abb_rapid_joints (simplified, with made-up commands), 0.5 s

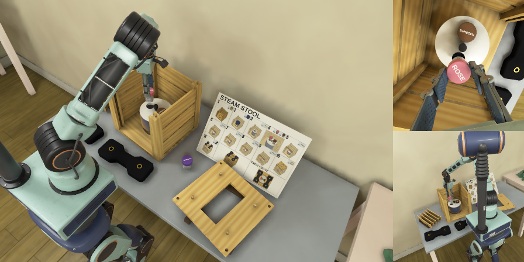R joints 20 46 49 98 -41 55 -71, 527 127 235, 0 0 -100, -90 -44 0, 46. Torso joints 405. Base. Camera -162 -535 1116, 55 32 -78, 56 -82 6
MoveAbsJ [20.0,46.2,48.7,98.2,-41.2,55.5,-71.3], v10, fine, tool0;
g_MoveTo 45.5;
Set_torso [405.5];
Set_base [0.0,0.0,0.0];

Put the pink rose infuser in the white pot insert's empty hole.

MoveAbsJ [19.2,47.4,47.3,99.0,-42.5,53.2,-70.0], v40, fine, tool0;
g_MoveTo 35.7;
Set_base [0.0,-0.1,0.0];
